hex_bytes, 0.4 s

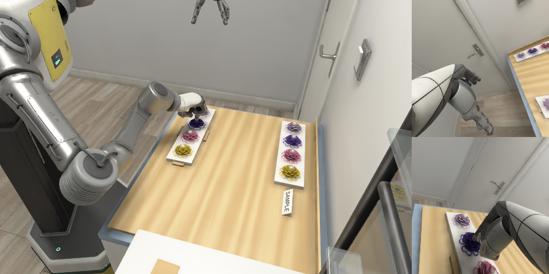R -27 631 885, 23 94 25, 81 -33 49, 0, tips 23 48 87, 19 51 134, 7 47 80, -11 43 71. L 19 366 1147, 0 100 0, -100 0 -9, 104, tips 9 10 133, 25 -112 135, 6 -113 135, -11 -113 131. Base. Camera 702, 1 64 77, 100 -1 0

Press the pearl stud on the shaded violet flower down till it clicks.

7EE7C488A800800800FFF8008008007FE7FF80B8008008008008008008018057FD800800800000800800800800800800800800800800800800800800800
